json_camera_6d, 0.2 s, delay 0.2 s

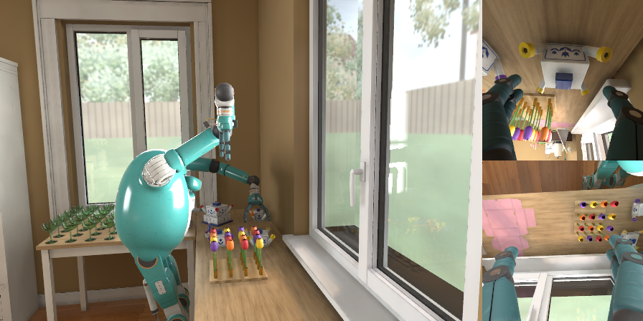R -58 -22 1200, 2 99 10, -14 -10 99, 126, tips 0 -75 146, 12 74 147, -12 74 147. L 91 340 1819, 6 91 -40, 100 -2 9, 118, tips 0 68 146, 12 -67 147, -12 -67 147. Base. Camera 656, -2 -99 -10
{"right": {"position": [-0.058, -0.022, 1.200], "rotation": [-0.990, 0.036, -0.136, -0.139, -0.096, 0.986], "gripper": 0.126, "thumb": [0.000, -0.075, 0.146], "index": [0.012, 0.074, 0.147], "middle": [-0.012, 0.074, 0.147]}, "left": {"position": [0.091, 0.340, 1.819], "rotation": [-0.077, 0.406, 0.911, 0.995, -0.023, 0.095], "gripper": 0.118, "thumb": [0.000, 0.068, 0.146], "index": [0.012, -0.067, 0.147], "middle": [-0.012, -0.067, 0.147]}, "base": [0.000, 0.000, 0.000]}

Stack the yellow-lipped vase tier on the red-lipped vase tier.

{"right": {"position": [-0.058, -0.022, 1.200], "rotation": [-0.990, 0.036, -0.136, -0.139, -0.096, 0.986], "gripper": 0.126, "thumb": [0.000, -0.075, 0.146], "index": [0.012, 0.074, 0.147], "middle": [-0.012, 0.074, 0.147]}, "left": {"position": [0.098, 0.383, 1.798], "rotation": [-0.078, 0.405, 0.911, 0.995, -0.023, 0.095], "gripper": 0.118, "thumb": [0.000, 0.068, 0.146], "index": [0.012, -0.067, 0.147], "middle": [-0.012, -0.067, 0.147]}, "base": [0.000, 0.000, 0.000]}
